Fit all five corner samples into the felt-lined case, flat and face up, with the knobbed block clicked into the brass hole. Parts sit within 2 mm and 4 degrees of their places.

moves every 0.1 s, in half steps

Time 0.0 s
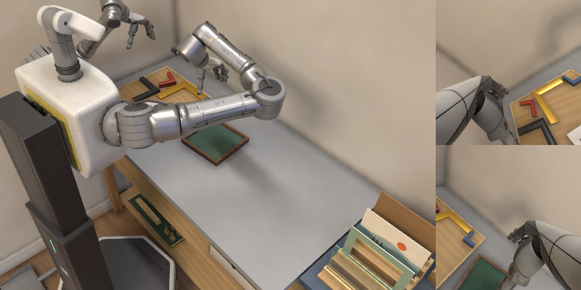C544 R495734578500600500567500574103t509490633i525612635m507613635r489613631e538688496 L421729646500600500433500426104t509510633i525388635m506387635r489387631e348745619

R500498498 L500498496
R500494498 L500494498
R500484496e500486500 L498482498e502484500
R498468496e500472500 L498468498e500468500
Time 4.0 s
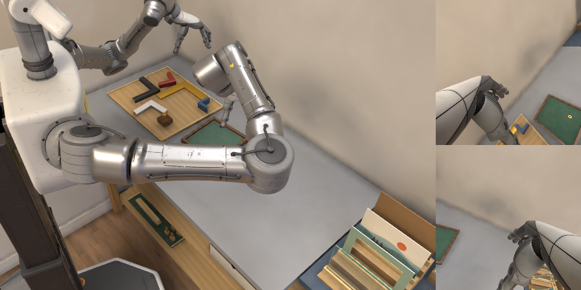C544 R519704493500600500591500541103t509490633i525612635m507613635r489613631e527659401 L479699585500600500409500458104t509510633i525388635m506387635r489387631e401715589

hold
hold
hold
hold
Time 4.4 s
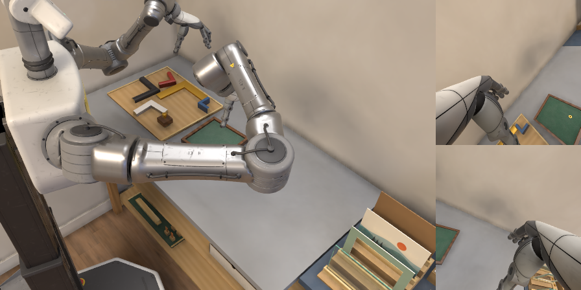C544 R519705494500600500591500542103t509490633i525612635m507613635r489613631e527659401 L479699586500600500409500458104t509510633i525388635m506387635r489387631e401715589

Li499500500m500507500r500502500
Li496500500m499528494r499521500
Li493500500m499553474r499555485
Li493500500m500554451r500562458
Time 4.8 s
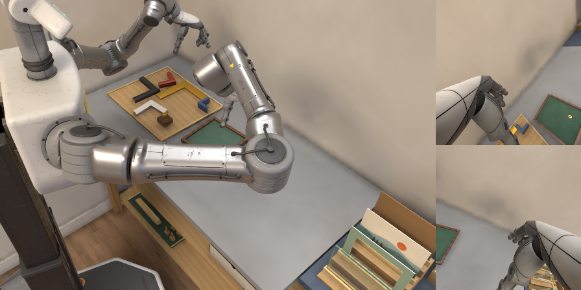C544 R519704494500600500591500542103t509490633i525612635m507613635r489613631e527659401 L479699585500600500409500458083t509510633i519388635m506433618r487430623e401715589

Lm501531459r501542445
Lm501510478r502514459
Lm501502492
Lm500501494r501500494
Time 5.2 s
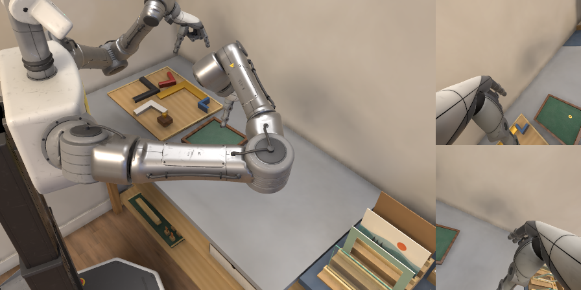C544 R519704494500600500591500542103t509490633i525612635m507613635r489613631e527659401 L479699585500600500409500458074t509510633i516388634m507453585r489457573e401715589

R498498496 L498498498t501497501i500505502
R500498478 L497508506t501494501i500509502e483496508
R500498454 L494520518500498498500t502491501i500512501e458490516
R503498422 L493534533502494498500t502490500i500511500e431484526
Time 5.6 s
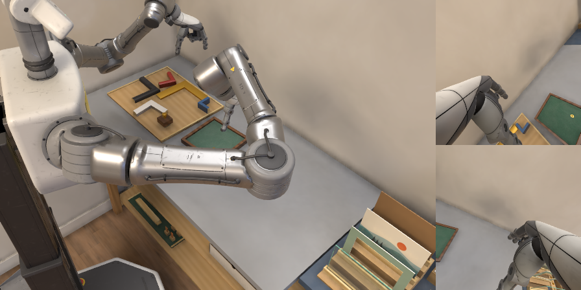C544 R520704488500600500591500542103t509490633i525612635m507613635r489613631e527658397 L479702588500600500410500457059t510502634i517400636m506453580r490457571e397714591

R504498398 L490546545502494496500t502491499i500509498e417478526
R505498382 L489562557503492494500t502491498i500509495e410486518
R505498380 L487574569503490494500t502491495i500509492e424506501
R507498382 L489582575503490494500t502490492i499509490
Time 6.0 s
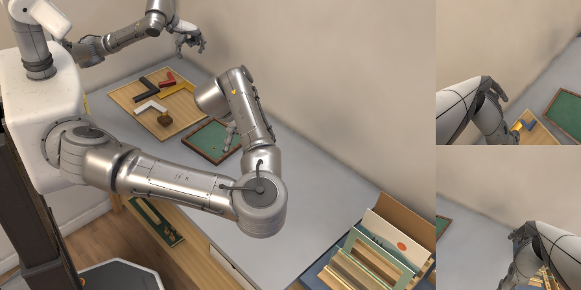C544 R522704464501600500591499542103t509490633i525612635m507613635r489613631e521656372 L477716601502600502412503452040t512489631i517413629m506453580r490457571e379712594

R509500382 L489584577503490494500t502491491i499504495
R509500384 L489584577503490494500t501496495i500503496
R507500382 L487584577505490494500t501497497
R505498382 L487584577505490494500t500498502i501505499m500500499
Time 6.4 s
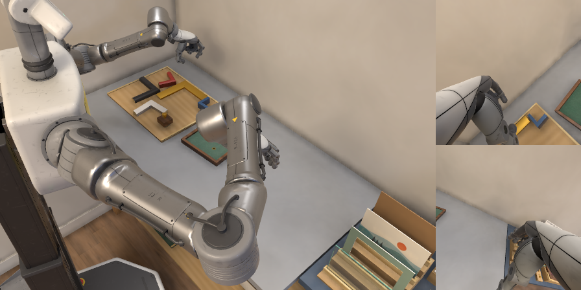C544 R524704440500600500591500542103t509490633i525612635m506613635r489613631e504649345 L475734618505600503416506446031t514482623i516418623m506453580r490457571e370718590

R505498382 L487584577505490494500t499502502i500500499m501500500
R505498384 L489584575507490495500t500500498i500499500m501500500
R507498386 L489588575507490495500m500500501
R507498388 L489588573505490494500t501498498
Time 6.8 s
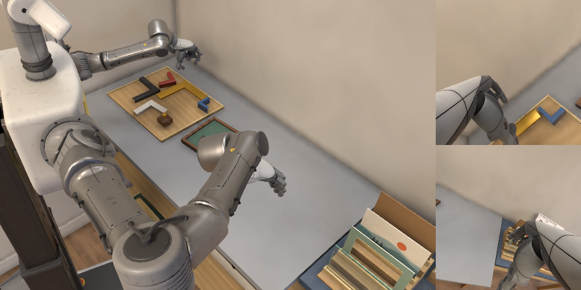C544 R525704416500600500591500542103t509490633i525612635m506613635r489613631e478634326 L473751634508600506420510441030t514482622i516418623m507453580r490457571e368723586

R508498394 L489590573505490494500
R506498414 L489592571505490494500
R504498438 L490592567507490495500
R501498464 L493590558506492497500
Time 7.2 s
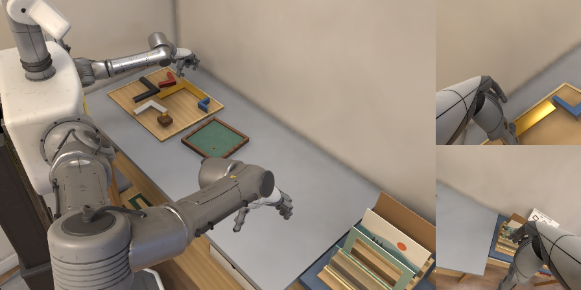C544 R527704400500600500591500542103t509490633i525612635m506613635r489613631e460621323 L470770648510599508424513436030t514481622i516418623m507453581r490457571e371728582

L494582548504494496500
L495568532
L496556518502496498500
L497536506
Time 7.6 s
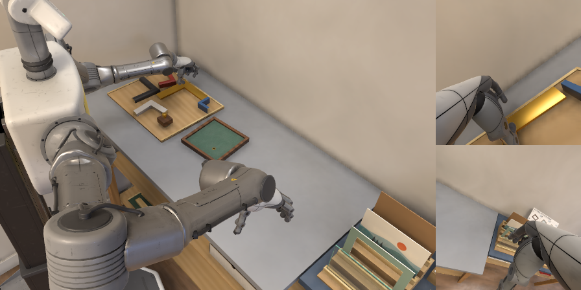C544 R527704399500600500591500541103t509490633i525612635m506613635r489613631e458619323 L470783654511599509426514435030t514481622i516418623m507453581r490457571e376730580

L498516500
L498504498
hold
hold
hold
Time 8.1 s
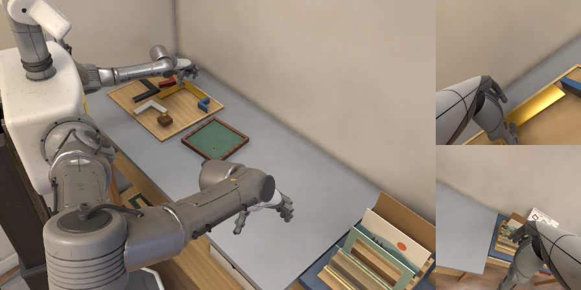C544 R527704399500600500591500541103t509490633i525612635m506613635r489613631e458620323 L470786655511599510426515434030t514481622i516418623m507453581r490457571e377731579

hold
hold
R494498497 L496496498
hold
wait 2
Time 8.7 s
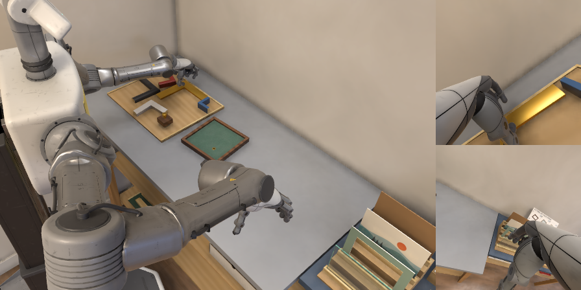C544 R527704399500600500591500541103t509490633i525612635m506613635r489613631e458619323 L470785654511599510426515434030t514481622i516418623m507453581r490457571e376731579

L500498500
L500502500
L502512500
L502524500
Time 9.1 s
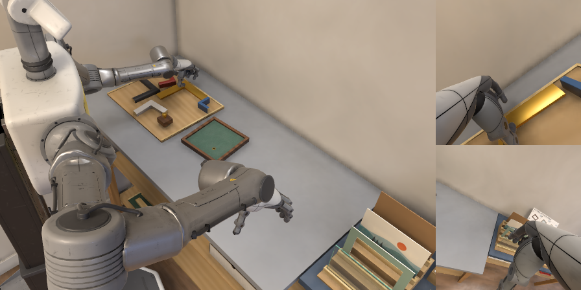C544 R527704399500600500591500541103t509490633i525612635m506613635r489613631e458619323 L470787655511599510426515434030t514481622i516418623m507453581r490457571e377732579

L502532502502500498500
L500532502
L498528500
L498520498500500500500
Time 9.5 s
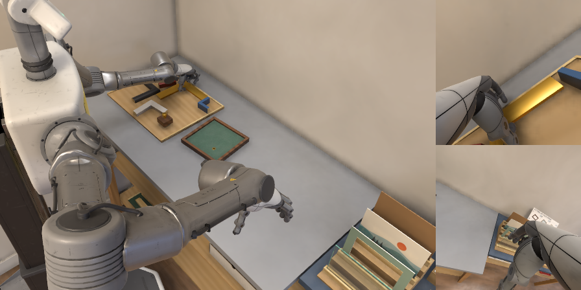C544 R527704399500600500591500541103t509490633i525612635m506613635r489613631e458619323 L471793655512599511426516434030t514481622i516418623m507453581r490457571e380733577

L498512498
L498510498
hold
L500508500t500502501
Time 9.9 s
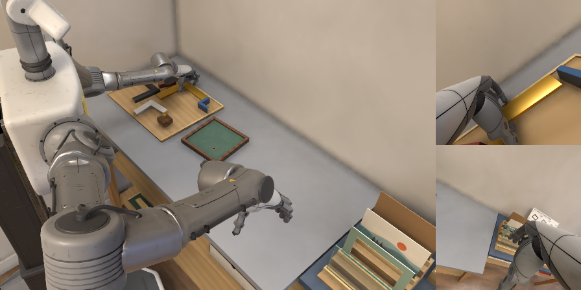C544 R526704399500600500591500541103t509490633i525612635m506613635r489613631e458619323 L470794655512599511426516435028t515480621i516418623m507453581r490457571e381733577

hold
hold
Lt500498501i500503500
Lt500496501i500505500
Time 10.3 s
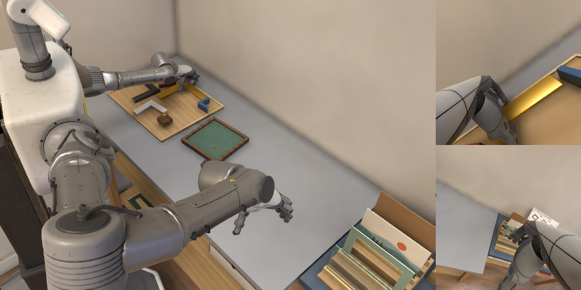C544 R527704399500600500591500541103t509490633i525612635m506613635r489613631e458619323 L471794655511599510426515435028t515480621i517419623m507453581r490457571e381733577

hold
Lt501496501i501505500
Lt500496501i500505500
Li500505500
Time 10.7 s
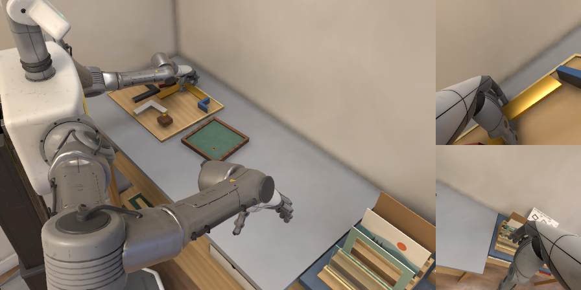C544 R527704399500600500591500541103t509490633i525612635m506613635r489613631e458619323 L471795655512599510426516435021t515476621i517425623m507453581r490457571e381733577

Lt500497501i500505500
Lt500499501i501502499m500500499
Lt500492500i501508497m500500497r500499498
Lt501485497i503514494m500500496r500500497
L498502500t501483497i503516494r500500497
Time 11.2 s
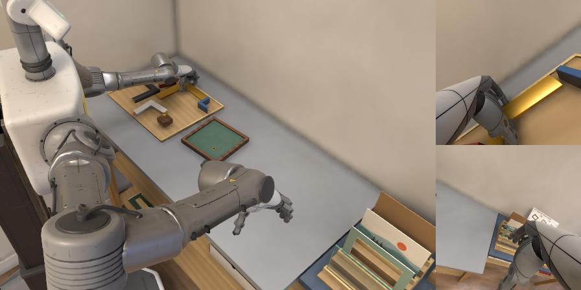C544 R527704399500600500591500541103t509490633i525612635m506613635r489613631e458619323 L471795655512599510426516434019t516475621i518428623m507453577r490457569e381733577

L498490500t501482496i503516493m500500497r500500497
L498474502t501482496m500500497r500500497
L498450502t501482496i502516494m500500497r500500497
R496498498 L501432494t501482495m500500497r500500497
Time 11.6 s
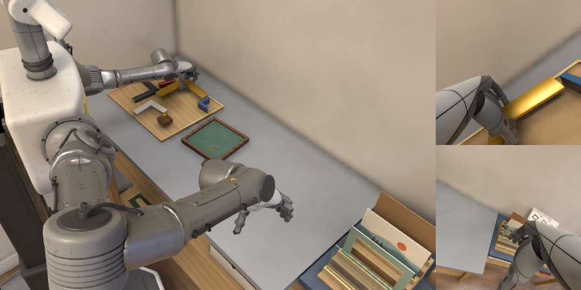C544 R527704399500600500591500541103t509490633i525612635m506613635r489613631e458619323 L471788655512599511426516434018t516474622i518428623m507453574r490457565e379732578

L506418482t502482495m500500497r500499497
L516420463500498500500t501482495m500500497r500499497
L530438437t501482495m500500497
L542462414498498502500t501482495m500499497r499499498
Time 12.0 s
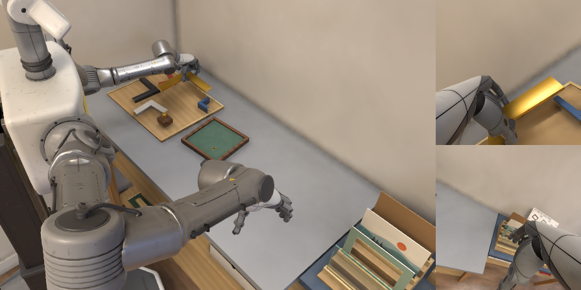C544 R527704399500600500591500541103t509490633i525612635m506613635r489613631e458619323 L475774646512599511427516434018t516474622i518428623m507453570r490456562e376732578

L547478404498496502500t502482494
L549486402t502482494m500499498r500498499
L550492400498496500500t502482495m500499499e534528463
L547496402498496502500t502482495
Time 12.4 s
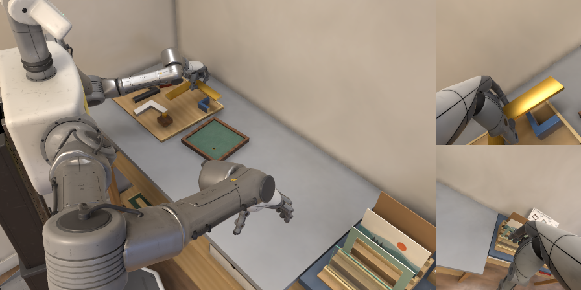C544 R527704399500600500591500541103t509490633i525612635m506613635r489613631e458619323 L486772626511599511429515431019t516474622i518428623m507451567r489454560e381739570

L547500402t502482495
L547504402500498502500t502482495
L547510404500496500500t502482495
L547516404498496500500t502482495
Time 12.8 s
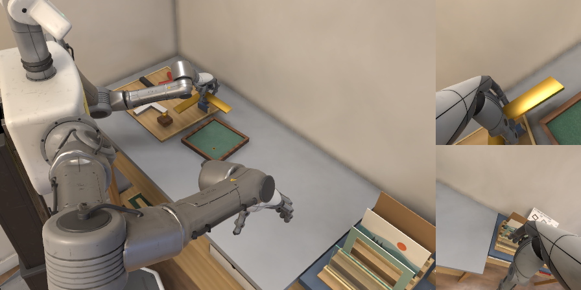C544 R527704399500600500591500541103t509490633i525612635m506613635r489613631e458619323 L496773606510599511431515429019t516474622i518428623m507451567r489453560e389745560

L545522404498496500500t502482495
L542528412t502482495i502515495
L535536423500498502500t502482495e534514455
L528542440t502482495e527510464
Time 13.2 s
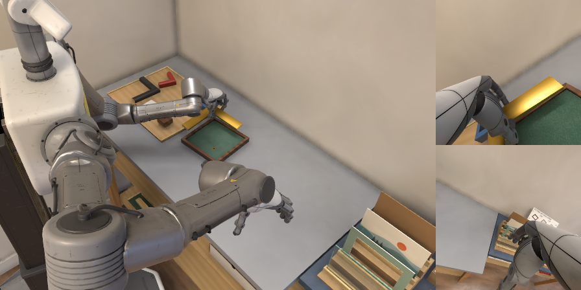C544 R527704399500600500591500541103t509490633i525612635m506613635r489613631e458619323 L505780588509599511432514428019t516474622i518428623m507451567r489453560e397749549

L518542461498498500500t502482494e517506473
L508536481t502482494
L501526492
L496516500
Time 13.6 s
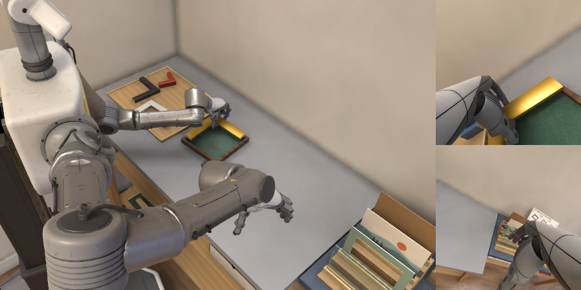C544 R527704399500600500591500541103t509490633i525612635m506613635r489613631e458619323 L507787584509599510433514427019t516474622i518428623m507451567r489453560e399750545

L496506502
hold
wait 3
L496500504
hold
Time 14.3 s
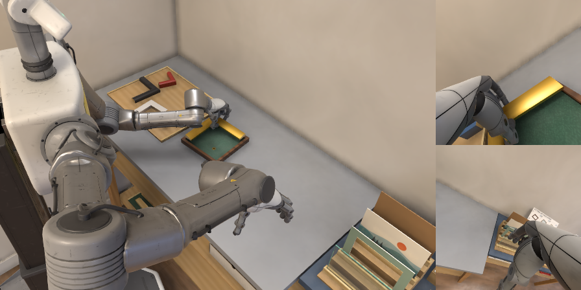C544 R527704399500600500591500541103t509490633i525612635m506613635r489613631e458619323 L507788584509599510433514427019t516474622i518428623m507451567r489453560e399750545

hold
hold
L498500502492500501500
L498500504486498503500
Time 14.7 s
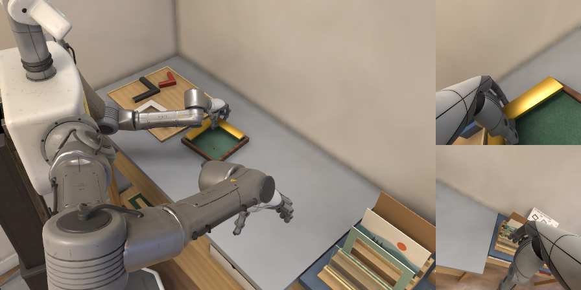C544 R527704399500600500591500541103t509490633i525612635m506613635r489613631e458619323 L507788584509599509433513427019t516474622i518428623m507451567r489453560e399750545

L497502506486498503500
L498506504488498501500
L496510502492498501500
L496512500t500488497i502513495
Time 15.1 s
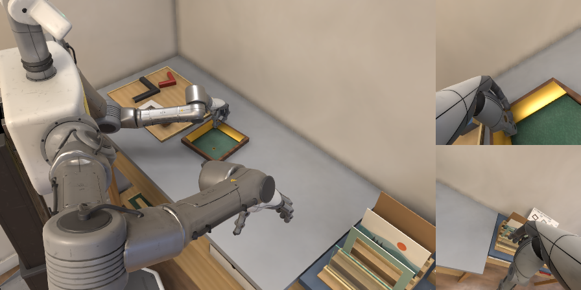C544 R527704399500600500591500541103t509490633i525612635m506613635r489613631e458619323 L507790584508600499434505425000t519459617i520442618m507451567r489453560e400750546

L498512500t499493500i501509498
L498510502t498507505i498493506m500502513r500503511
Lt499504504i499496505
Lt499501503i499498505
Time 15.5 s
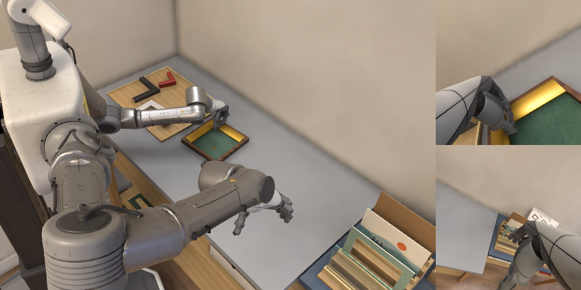C544 R527704399500600500591500541103t509490633i525612635m506613635r489613631e458619323 L507791584508600499434505425000t518460621i520444620m507454577r490456569e400750545

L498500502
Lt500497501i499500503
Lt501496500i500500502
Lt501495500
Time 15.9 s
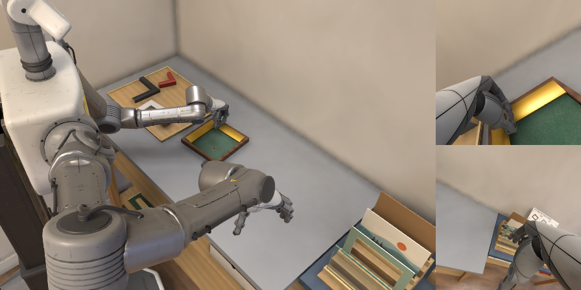C544 R527704399500600500591500541103t509490633i525612635m506613635r489613631e458619323 L507790584508600499434505425000t518459623i520446623m507453580r489456571e400750546

Lt501495500
L496502502t500498499i499500500
L493490505500498500500t499505499i499493501
L487474511500494500500t498514500i498483501
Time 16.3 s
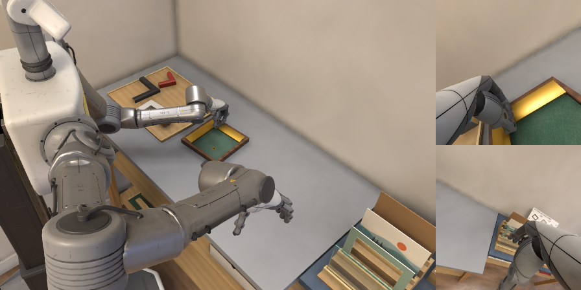C544 R527704399500600500591500541103t509490633i525612635m506613635r489613631e458619323 L507790585508600499434504425000t518459622i520444623m507453580r489456571e400750546

L470460521498486502500t497519500i497478500
L451456534498476504500i498483500
L431458550498466504500
L418464561495460506500
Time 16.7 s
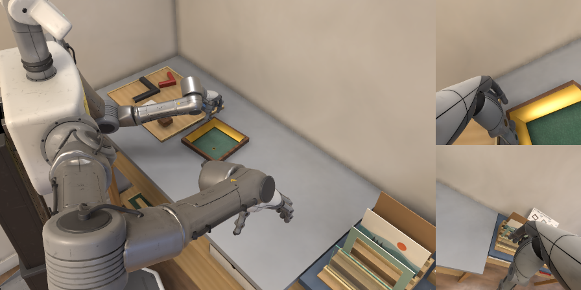C544 R527704399500600500591500541103t509490633i525612635m506613635r489613631e458619323 L500783590507600499444503417023t515477623i517422624m507453580r489456571e397750546

L409472566493456505500
L409478568493454505500e483498510
L407484568495454506500
L407490568495454508500
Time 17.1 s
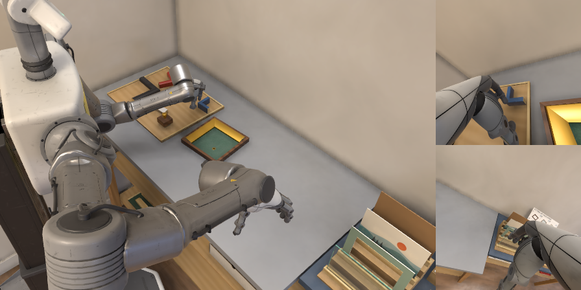C544 R527704399500600500591500541103t509490633i525612635m506613635r489613631e458619323 L479777604505600496476497403025t515478622i517421624m507453580r489456571e393750547

L407492568493454505500
L407494570494454503500
L405496569494454503500
L405500569494454503500e490492523
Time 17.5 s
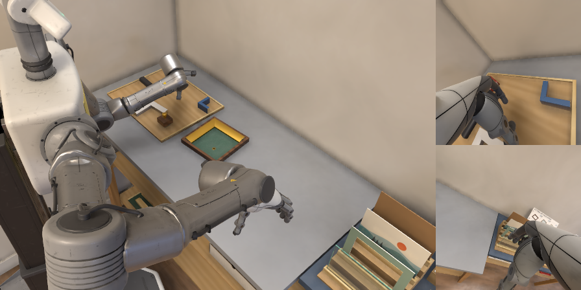C544 R527704399500600500591500541103t509490633i525612635m506613635r489613631e458619323 L460776618505600492509492401025t515478622i517421624m507453580r489456571e390750549

L405504567492454503500e489490527
L405508567492454503500
L405510567494454501500
L407514566494454499500
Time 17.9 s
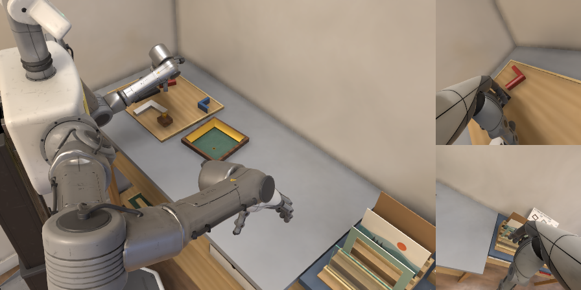C544 R527704399500600500591500541103t509490633i525612635m506613635r489613631e458619323 L441777632507599488540486409025t515478622i517421624m507453580r489456571e388748554

L416520560494458499500
L429526550496466502500
L450530536498476502500
L470532519500486500500
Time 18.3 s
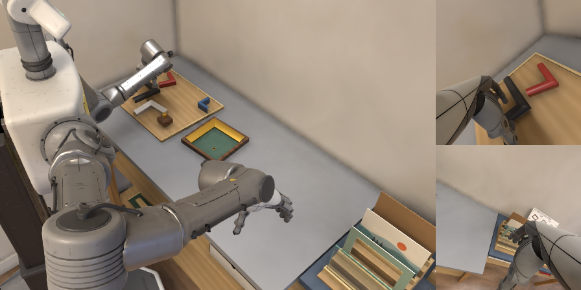C544 R527704399500600500591500541103t509490633i525612635m506613635r489613631e458619323 L427783642511598486561482423025t515478622i517421624m507453580r489456571e387746558

L487524509500494500500
L494512501
L498502500
hold
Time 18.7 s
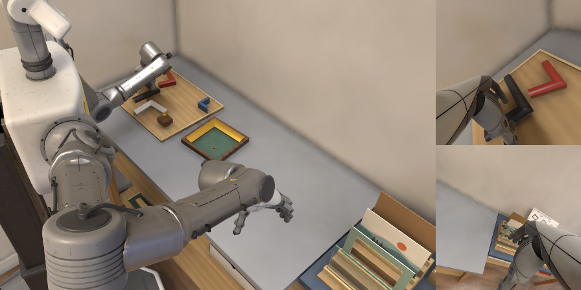C544 R527704399500600500591500541103t509490633i525612635m506613635r489613631e458619323 L425786643511598486563482424025t515478622i517421624m507453580r489456571e387746558

hold
L498514496
L501526494
L501532494
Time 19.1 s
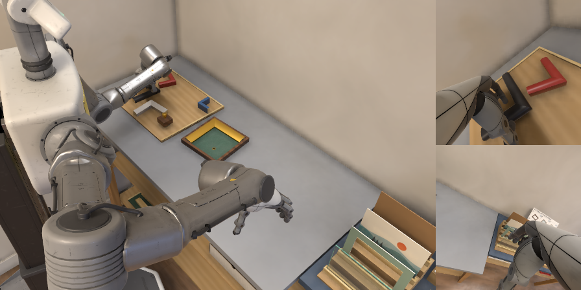C544 R527704399500600500591500541103t509490633i525612635m506613635r489613631e458619323 L425790642511598486563482424025t515478622i517421624m507453580r489456571e387747557

L498530496e494502495
L498522498
L496512500
L498506500502500498500
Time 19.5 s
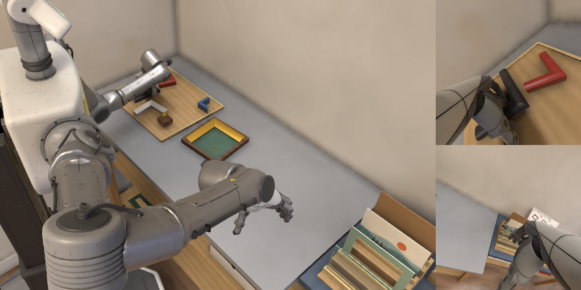C544 R527704399500600500591500541103t509490633i525612635m506613635r489613631e458619323 L425794642511598486563483424025t515478622i517421624m507453580r489456571e387747556

hold
hold
hold
Lt501498500i500502500
Lt501494500i500505500
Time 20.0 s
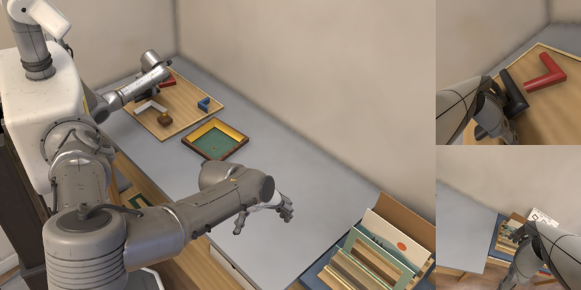C544 R527704399500600500591500541103t509490633i525612635m506613635r489613631e458619323 L425794642511599487563483424024t515478622i517421624m507453580r489456571e386747556

L498500500
Lt501495500i501505500
Lt501495500i501505500
Lt501495500i501505500
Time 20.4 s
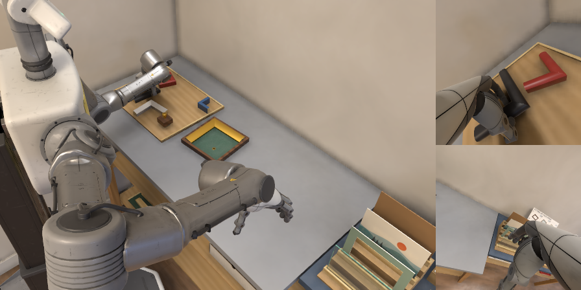C544 R527704399500600500591500541103t509490633i525612635m506613635r489613631e458619323 L425794642511599487563483424014t516470623i518428624m507453580r489456571e386747556

Lt500499500i500501500
Lt500494498i500506498m500500499r500500499
Lt501488496i502512495m500500496r500500497
Lt501484495i503516493
L498498500t501485495m500500496r500500497
L498488500t501484495m500500497r500500497
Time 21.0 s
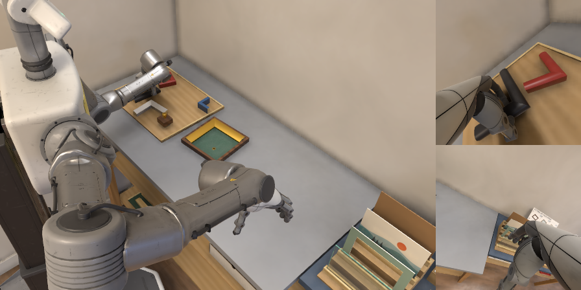C544 R527704399500600500591500541103t509490633i525612635m506613635r489613631e458619323 L425794642511599487563483424012t516469622i518429623m507453576r489456568e386747556

L498474500t501484495i502516493m500500497r500500497
L505456494t501484495m500500497r500500497
L513444485t501484495m500500497r500499497
L533440465500498500500t501484495m500500497r500499497
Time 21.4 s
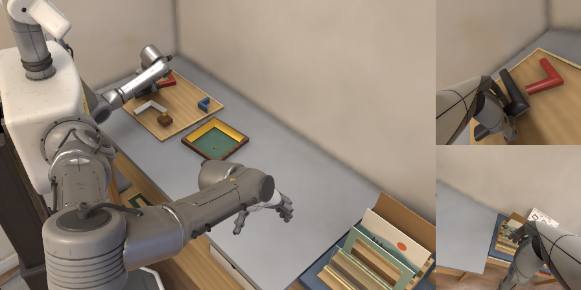C544 R527704399500600500591500541103t509490633i525612635m506613635r489613631e458619323 L427786641512599487563483424012t516469622i518429623m507453572r489456564e387747556

L555444445t501484495m500500497r500499497
L571454428498498500500t501484495m500499497
L576466423498496500500t501484495r500499498e551504473
L578474421t501484495m500499499
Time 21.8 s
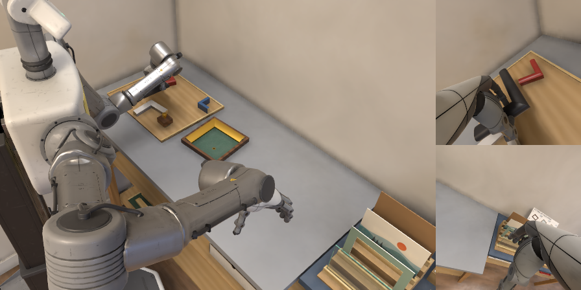C544 R527704399500600500591500541103t509490633i525612635m506613635r489613631e458619323 L438777630512598488564483425012t516469622i518429623m507452569r489455561e396748550

L578478421498496500500t501484495r499499499
L580482419t501484495
L580486419498496500500t501484495r500499500
L580488419t501484495
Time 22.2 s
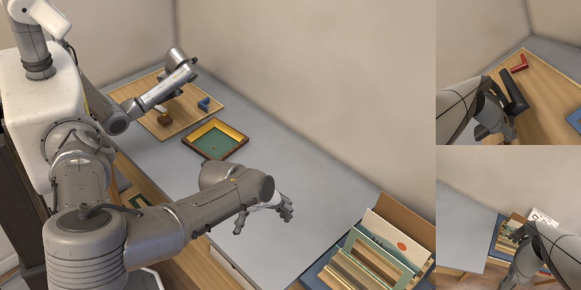C544 R527704399500600500591500541103t509490633i525612635m506613635r489613631e458619323 L455773613513598488566482427012t516469623i518429623m507452568r489454560e407749542

L578490421498498500500t501484495e570490444
L576494421498496500500t501484494e574486437
L578496421t501484494e570482436
L578498421500498500500t501484494e564480442
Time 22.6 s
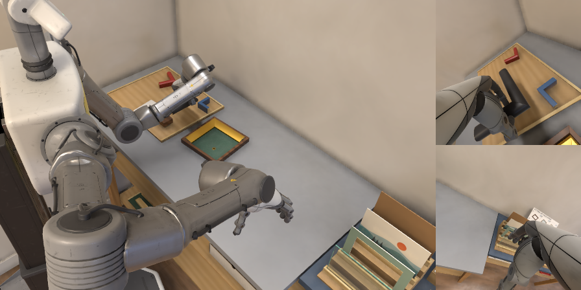C544 R527704399500600500591500541103t509490633i525612635m506613635r489613631e458619323 L472772597513598487568482429012t516469622i518429623m507452568r489453560e421746530

L578498423500496500500t501484495
L576500421t501484495
L576502421498498500500t501484495
L576504421498498498500t501484495e546472464
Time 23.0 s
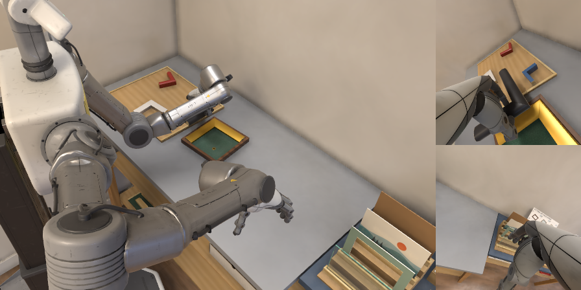C544 R527704399500600500591500541103t509490633i525612635m506613635r489613631e458619323 L490772578513598487570482431012t516469623i518429623m507452568r489453560e432742519

L578506423500496498500t501484494e543472474
L576512423500496498500t501484494e540472484
L573516425498496498500t501484494e539470492
L565522432t501484495e534472501
